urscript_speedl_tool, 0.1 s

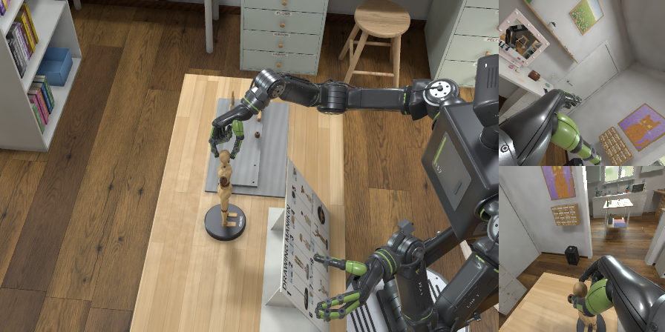R -33 1254 1013, -7 72 -69, -100 -1 9, 16, tips 15 25 124, 15 67 125, 7 45 63, -10 42 56, -22 42 51. L 176 1113 565, -100 -2 2, 2 9 100, 96, tips 15 12 123, 21 -106 124, 4 -106 125, -13 -107 122, -28 -104 102. Base. Camera 1599, 2 79 61, 100 -3 0

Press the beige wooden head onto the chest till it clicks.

speedl(in_tool([-0.005, -0.003, 0.011, -0.03, 0.03, -0.03]), a=5) # right
rq_move(255) # right
set_thumb([0.005, 0.025, -0.010]) # right
set_index([0.004, -0.025, -0.010]) # right
set_middle([0.000, 0.000, 0.000]) # right
set_ring([0.000, 0.000, 0.000]) # right
set_little([0.000, 0.000, 0.000]) # right
speedl(in_tool([0.000, 0.000, 0.000, 0.00, 0.00, 0.00]), a=5) # left
rq_move(0) # left
set_thumb([0.000, 0.000, 0.000]) # left
set_index([0.000, 0.000, 0.000]) # left
set_middle([0.000, 0.000, 0.000]) # left
set_ring([0.000, 0.000, 0.000]) # left
set_little([0.000, 0.000, 0.000]) # left
set_base([0.000, 0.000, 0.00])
